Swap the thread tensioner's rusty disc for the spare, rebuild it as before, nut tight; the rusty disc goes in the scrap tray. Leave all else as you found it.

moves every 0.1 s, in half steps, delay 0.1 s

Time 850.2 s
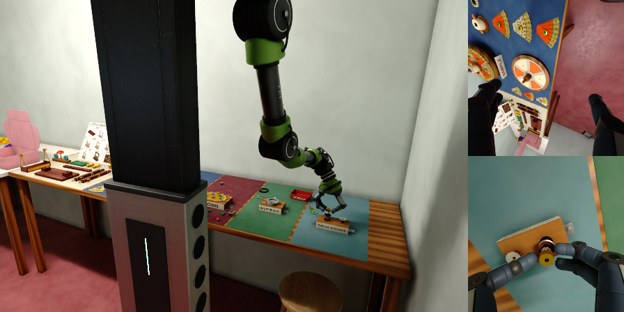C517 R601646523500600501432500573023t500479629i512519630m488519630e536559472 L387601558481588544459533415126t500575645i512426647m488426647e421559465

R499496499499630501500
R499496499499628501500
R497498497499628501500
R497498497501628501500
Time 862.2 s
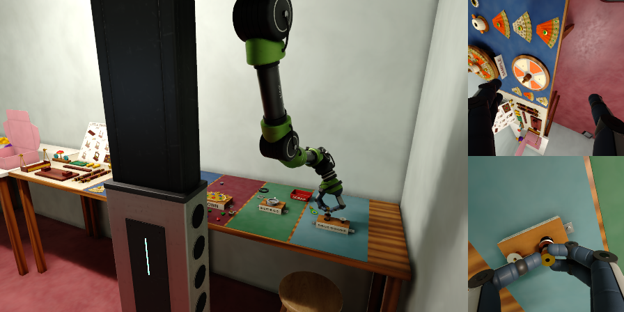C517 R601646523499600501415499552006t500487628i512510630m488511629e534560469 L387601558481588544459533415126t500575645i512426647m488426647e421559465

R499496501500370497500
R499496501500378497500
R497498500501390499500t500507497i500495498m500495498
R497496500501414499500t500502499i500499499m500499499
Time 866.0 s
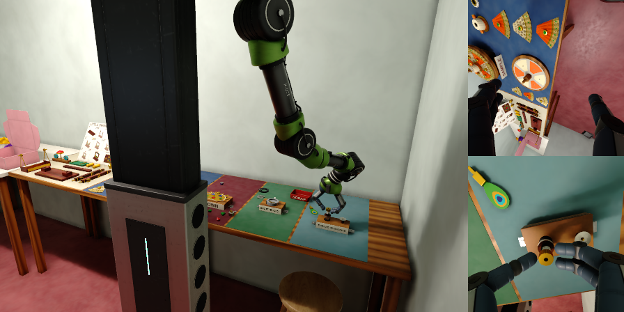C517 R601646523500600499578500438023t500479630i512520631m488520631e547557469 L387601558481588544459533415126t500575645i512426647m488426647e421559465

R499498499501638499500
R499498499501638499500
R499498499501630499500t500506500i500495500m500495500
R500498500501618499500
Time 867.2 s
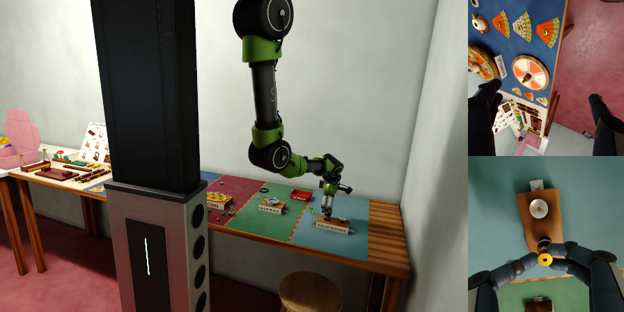C517 R601645523500600499466499406011t500482630i512509631m488512631e530563459 L387601558481588544459533415126t500575645i512426647m488426647e421559465

R499498501503368500500t500507496i500496497m500494497
R499498501503366500500t500511494i500493495m500491496
R497498500501364501500t500512493i500491494m500491495
R496496499501364501500t500510494m500492496
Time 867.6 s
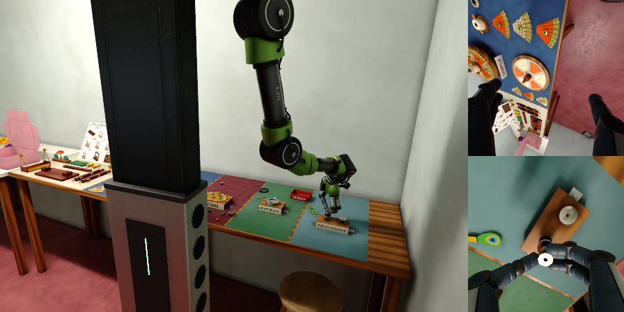C517 R601646523501600500542499409007t500485628i512509630m488509630e541560465 L388601558481588544459533415126t500575645i512426647m488426647e421559465

R496496499500366500500i500490495
R496496499500366500500
R497496497499366501500
R496494496499366501500
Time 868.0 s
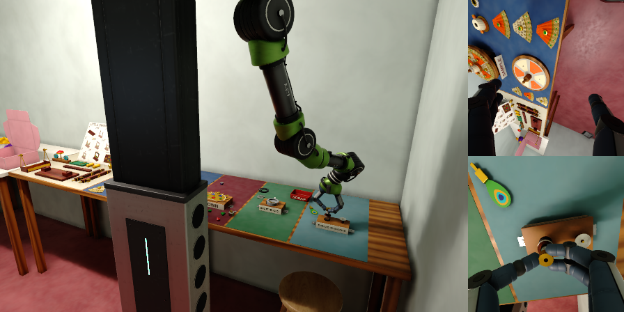C517 R601646523501600500592499460006t500485628i512508630m488508629e550556472 L388601558481588544459533415126t500575645i512426647m488426647e421559465

R496496496499366501500
R496496496499366501500
R496496496499366501500
R496496496499366501500
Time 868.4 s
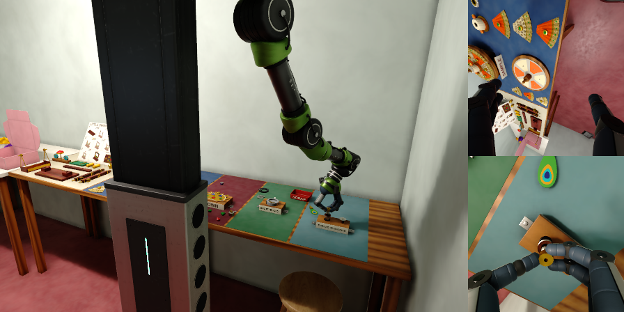C517 R601646523501600501587499548006t500485628i512508630m488508630e556549483 L388601559481588544459533415126t500575645i512426647m488426647e421559465

R497496494499366499500
R499496496499366499500
R499496496499366499500
R499496496499364499500
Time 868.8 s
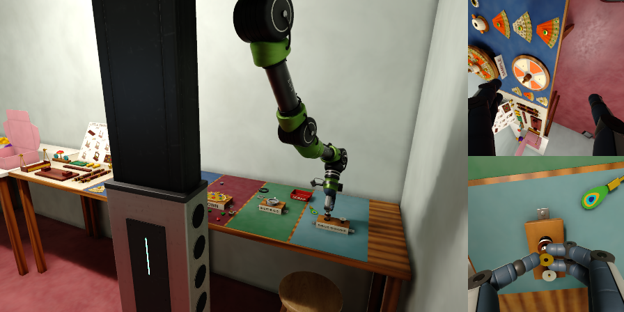C517 R601646523500600501535499594006t500485628i512509630m488509630e552551484 L387601559481588544459533415126t500575645i512426647m488426647e422559465

R500496494500364497500
R501496496501364499500
R501496496501364499500
R501496496501364499500
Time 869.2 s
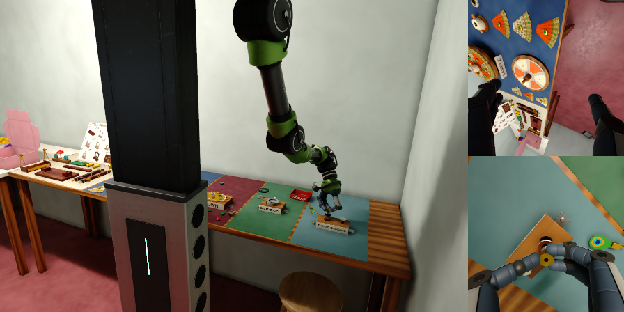C517 R601645523499600500455499589006t500485628i512508630m488509630e541557477 L387602558481588544459533415126t500575645i512426647m488426647e421559465

R500496497503364497500
R501496499503366497500
R501496499503372497500
R501496499503380497500
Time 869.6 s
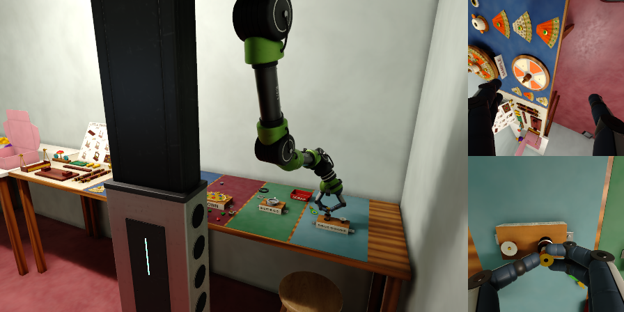C517 R601645523498600499404499528006t500485628i512508630m488509630e532561466 L387602558481588544459533415126t500575645i512426647m488426647e421559465

R501496499504396496500t500505498i500495497m500496498
R501496499506420497500t500501500i500500501m500499500
R501496499506448497500t500499500i500502500m500501500
R501496499504474499500t500498499i500503500m500503500
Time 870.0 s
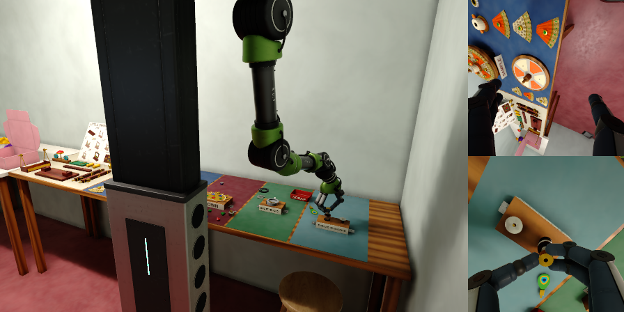C517 R601645523499600498408499461008t500484629i512509631m488509630e526563458 L387602558481588544459533415126t500575645i512426647m488426647e421559465

Rt500497499i500504499m500504499
Rt500494500i500510500m500509500
Rt500494501m500510500
Rt500498501i500506500
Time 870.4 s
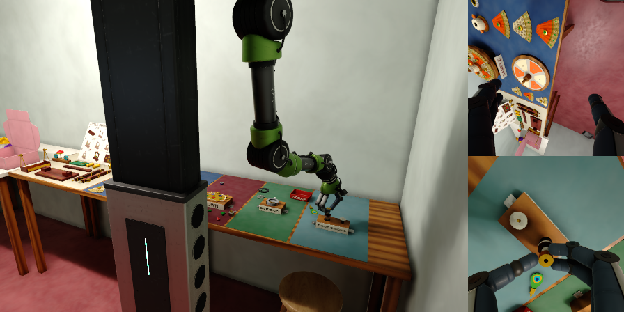C517 R601645522500600499411500454019t500479628i512515631m488516630e526563458 L387601558481588544459533415126t500575645i512426647m488426647e421559465

R499498501t500501501m500503501
R499498501503506500500
R497498500501536501500m500499500
R499498499500570500500
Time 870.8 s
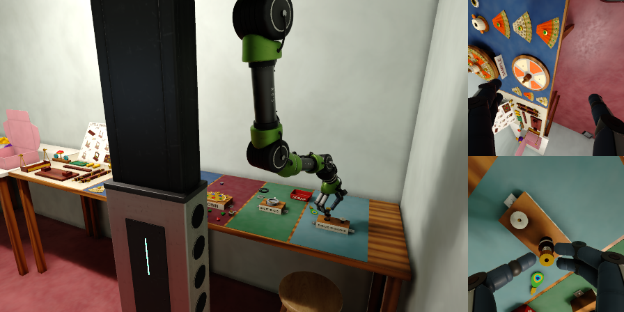C517 R601645523500600500411500455024t500479629i512519631m488521631e526563458 L387601558481588544459533415126t500575645i512426647m488426647e421559465

R499498499500598500500
R501498499499618499500
R501498499501630499500
R501496499500636497500
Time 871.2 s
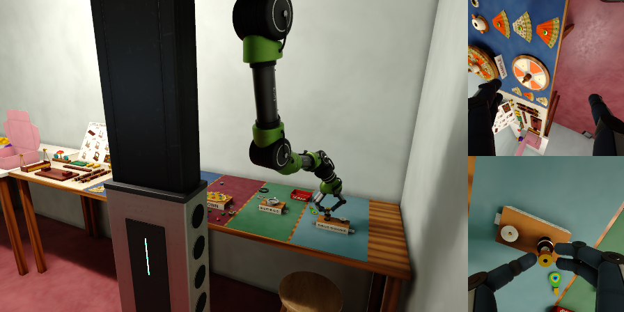C517 R601645523499600500400499504023t500479629i512519631m488520630e529562462 L387601558481588544459533415126t500575645i512426647m488426647e421559465

R501496499499638499500
R499496499499638501500
R499496499499638501500
R497498497499638501500
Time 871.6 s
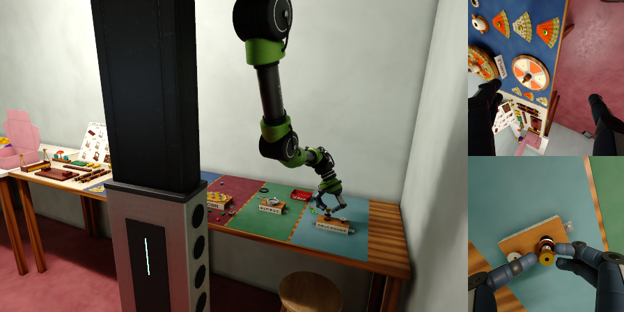C517 R601645523500600501444499583023t500479629i512519631m488520630e540557476 L387602558481588544459533415126t500575645i512426647m488426647e421559465

R497498497499638501500
R497496497500638503500
R497496500500638503500
R499496499500638503500
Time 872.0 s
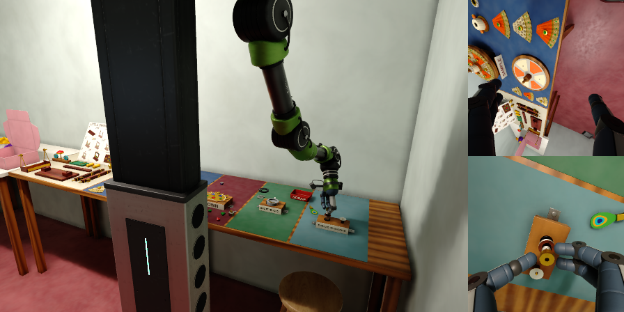C517 R601645523501600501514499599023t500479629i512519631m488520630e549553483 L387601558481588544459533415126t500575645i512426647m488426647e421559465

R499496499500638503500
R497496497500638503500
R499498499500638500500
R497498500500638500500
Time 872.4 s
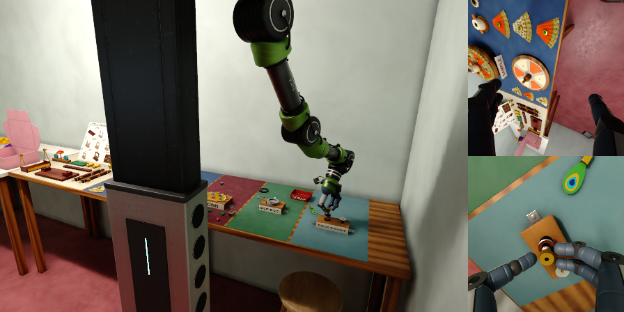C517 R601645523501600501583499556023t500479629i512519631m488520630e556550483 L387601558481588544459533415126t500575645i512426647m488426647e421559465

R496498499501638501500
R497496500501638501500
R497496500501638501500
R497498500501638501500
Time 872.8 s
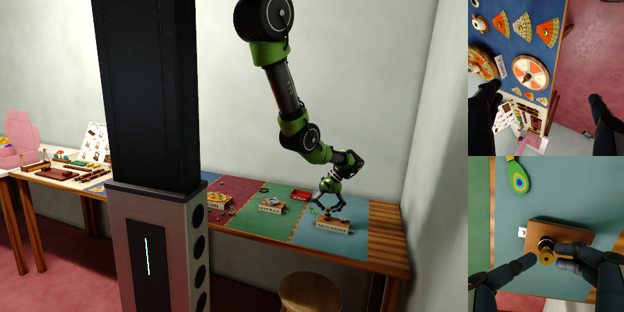C517 R601645523501600500597499475023t500479629i512519631m488520630e552554474 L387601558481588544459533415126t500575645i512426647m488426647e421559465

R499498499501638501500
R499498499503636500500
R499498499501636499500
R499498499501638499500
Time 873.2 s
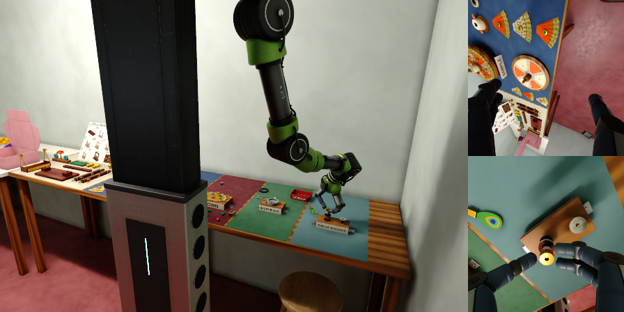C517 R601645523500600499537500407023t500479629i512519631m488520630e537561463 L387601558481588544459533415126t500575645i512426647m488426647e421559465

R499498499501632499500t500505500i500495500m500495500
R499498499501620499500
R500498500501608499500t500505500i500495500m500495500
R500496500503580497500i500495500m500495500
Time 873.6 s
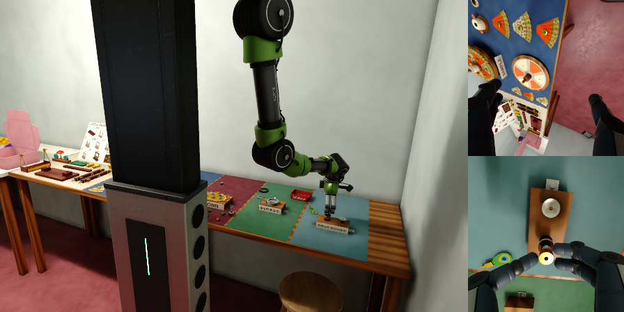C517 R601645523499600499461499408016t500483630i512515631m488516630e528563458 L387601558481588544459533415126t500575645i512426647m488426647e421559465

R499498501t500501500i500499500m500499500
Rt500502498i500499499
R499498499500504500500i500500499
Rt500503499i500498499m500499499
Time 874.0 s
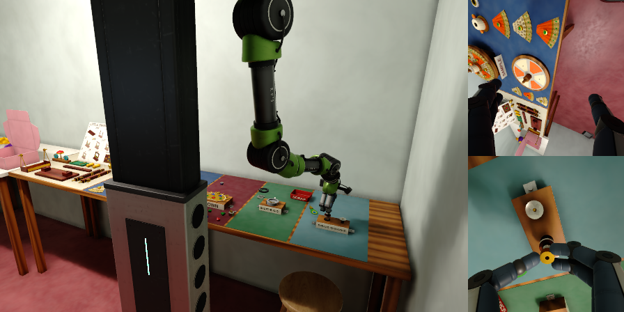C517 R601645523500600501438501422012t500484629i512514630m488514630e526563457 L387601558481588544459533415126t500575645i512426647m488426647e421559465

hold
R497498497500476500500t500502500
R497500497499442499500
R497500497500412500500m500499500
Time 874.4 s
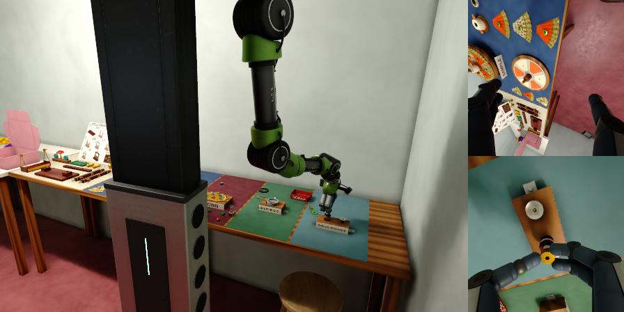C517 R601644523500600500444500417011t500485629i512513630m488514630e527563457 L387601558481588544459533415126t500575645i512426647m488426647e421559465

R496500499500390500500t500502499
R497498500503376500500
R497498500503370500500
R496498499503368500500t500503499m500499500
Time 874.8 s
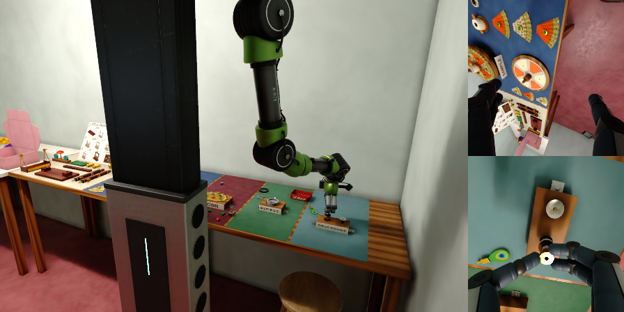C517 R601645523500600499496499400011t500485629i512512630m488513630e532562460 L387601558481588544459533415126t500575645i512426647m488426647e421559465

R496496499501366501500
R497496497501366501500i500498500
R497496497500368500500i500498499
R497496497500368500500t500503498
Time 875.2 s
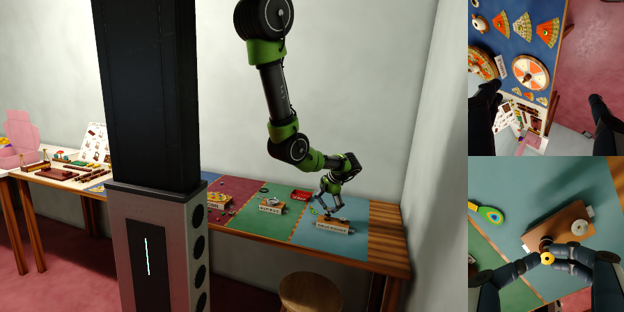C517 R601645523501600500570500428010t500485629i512512630m488513630e544559467 L387601558481588544459533415126t500575645i512426647m488426647e421559465

R497498497499368501500m500499499
R497496497499368501500
R500496497499368501500t500503499
R500496497499368501500m500499500
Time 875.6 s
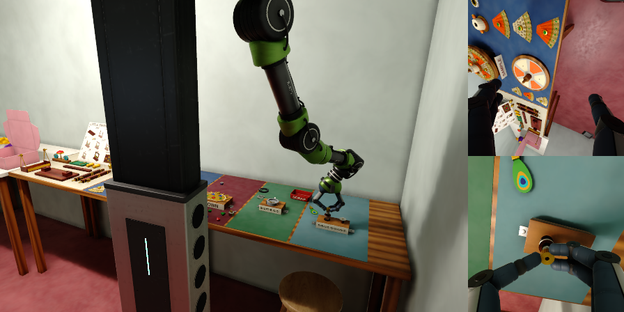C517 R601645523501600501599499510010t500486629i512513630m488513630e555551479 L387601558481588544459533415126t500575645i512426647m488426647e421559465

R500496497500368500500
R500496497500368500500
R500498497500368500500
R500498497499368499500i500497499
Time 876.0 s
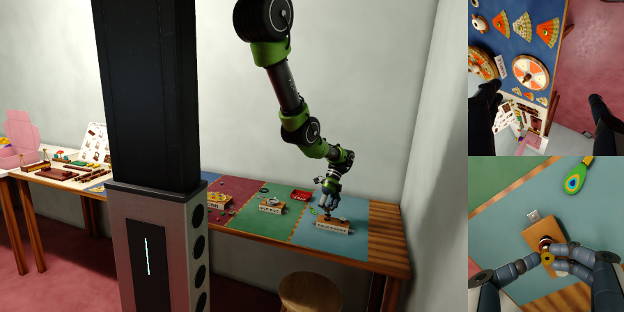C517 R601645523500600501569499572010t500486629i512513630m488513630e555550483 L387601558481588544459533415126t500575645i512426647m488426647e421559465

R501498499499368499500
R501498499499368499500
R500498500499368499500
R500498500499368499500
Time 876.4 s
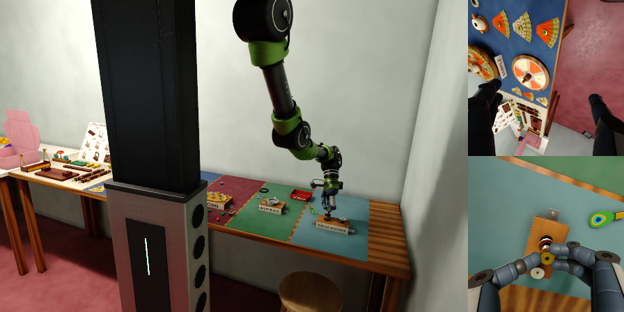C517 R601645523500600501486499599009t500486629i512512630m488513630e544555479 L387601558481588544459533415126t500575645i512426647m488426647e421559465

R499498499499368499500
R499498499500368497500
R499496499500368497500
R499494499500368497500
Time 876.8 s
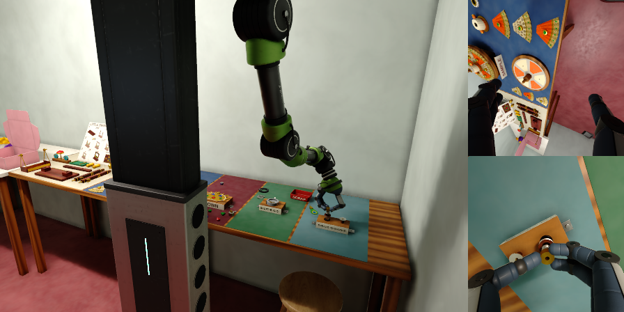C517 R601645523499600501425499566009t500486629i512512630m488513630e536559472 L387601558481588544459533415126t500575645i512426647m488426647e421559465

R499494499501370499500
R499494499501378499500
R500492500501416499500
R500490500
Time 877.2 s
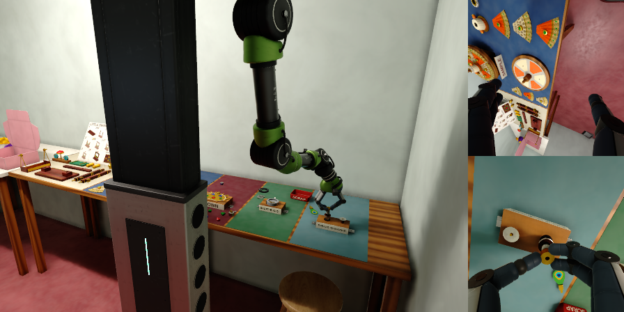C517 R601644523499600500400499494009t500486629i512512630m488513630e528563461 L387601558481588544459533415126t500575645i512426647m488426647e421559465

R499492499501486499500
Rt500501500i500498499
hold
hold
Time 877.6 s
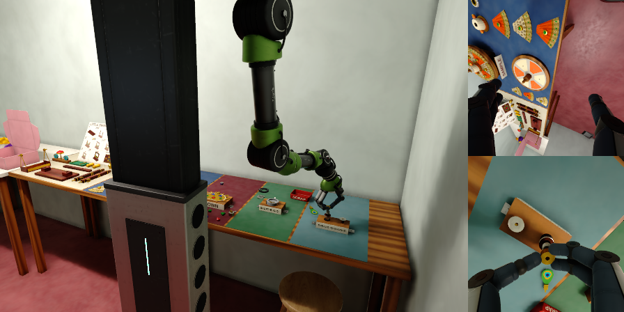C517 R601643523500600500403500475009t500486629i512512630m488513630e526563459 L387601558481588544459533415126t500575645i512426647m488426647e421559465

R501484493t500502499
R507472484
R521478456
R536494425
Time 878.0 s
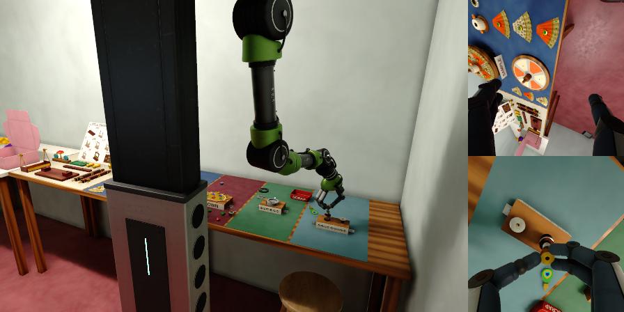C517 R602640522500600501403500475010t500486630i512512630m488513630e525563457 L387601558481588544459533415126t500575645i512426647m488426647e421559465

R547510400
R550522391
R547546403
R536574422
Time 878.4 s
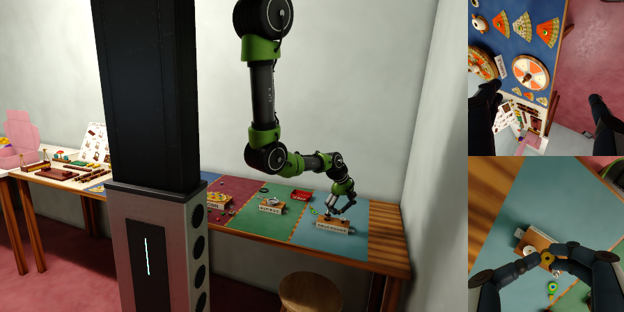C517 R610642505499600501403500475010t500486630i512512630m488513630e524563454 L387601558481588544459533415126t500575645i512426647m488426647e421559465

R521590453
R509590477i500498498
R500570494
R499548499
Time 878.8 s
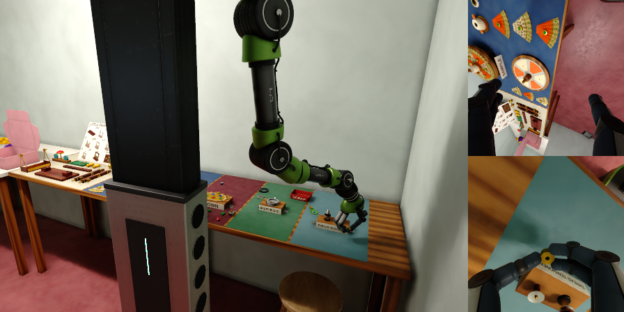C517 R614656497499600501403500475010t500486630i512512630m488513630e528563456 L387601558481588544459533415126t500575645i512426647m488426647e421559465

R497528500
R499516499i500498499
Rt500501500i500499500m500499500
R499502499t500499500i500501500m500501500
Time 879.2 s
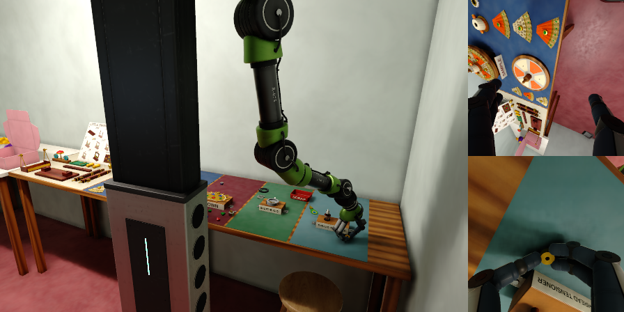C517 R614663497500600501403500475010t500486630i512512630m488513630e532562458 L387601558481588544459533415126t500575645i512426647m488426647e421559465

Rt500497500i500502500m500502500
Rt500496500i500504500m500504500
Rt500495500i500505500m500505500
Rt500493500i500506500m500506500
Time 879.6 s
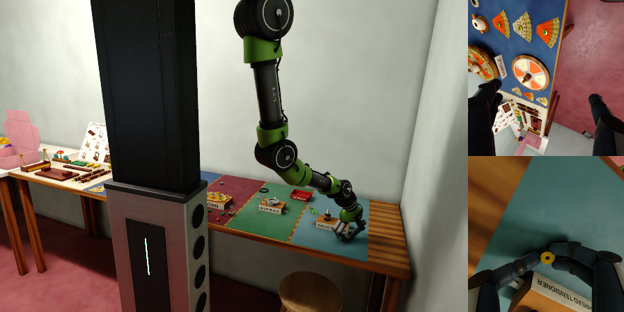C517 R614663497500600501403500475015t500483629i512515630m488516630e532562458 L387601558481588544459533415126t500575645i512426647m488426647e421559465

Rt500494500m500504500
Rt500495500
hold
hold
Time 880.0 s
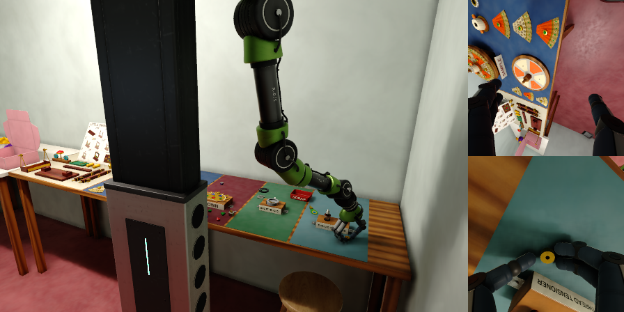C517 R614663497500600501403500475027t500476629i512520630m488520631e532562458 L387601558481588544459533415126t500575645i512426647m488426647e421559465

hold
R499484499t500502500
R499466499t500502499i500499499m500498499
R497440500t500503499i500498499
R496422504i500497499m500497499
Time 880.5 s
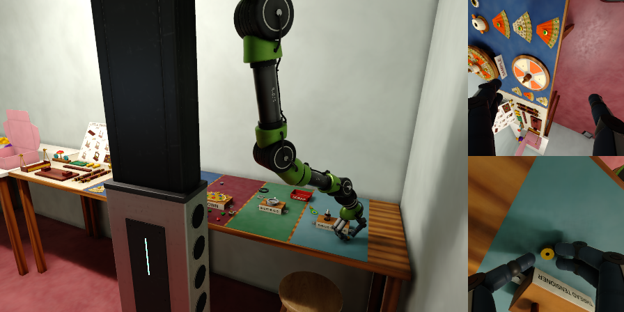C517 R614658497500600501403500475024t500478629i512519630m488519630e529563456 L387601558481588544459533415126t500575645i512426647m488426647e421559465

R489412517t500500501i500500501m500500501
R480412537t500500501i500501501m500501501
R467426563m500502501
R457440585
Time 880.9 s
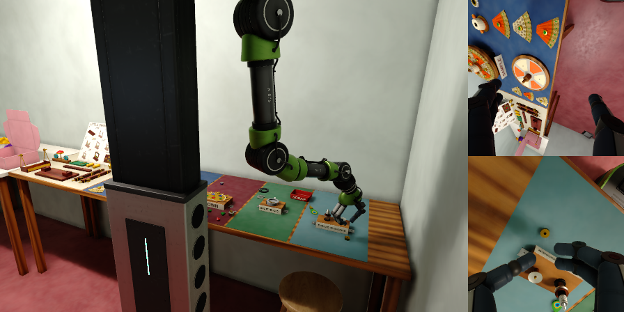C517 R612645501500600501403500475023t500478629i512519630m488519631e525563454 L387601558481588544459533415126t500575645i512426647m488426647e421559465

R451454596
R453464594
R461494578
R474524554
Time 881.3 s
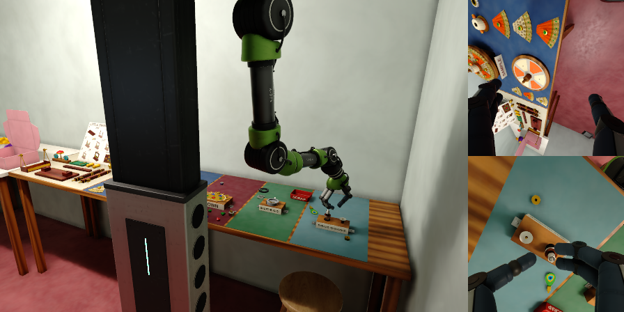C517 R604637518500600500403500475024t500479629i512519630m488520631e524563456 L387601558481588544459533415126t500575645i512426647m488426647e421559465

R484546527
R493550510
R499540501
R499528499
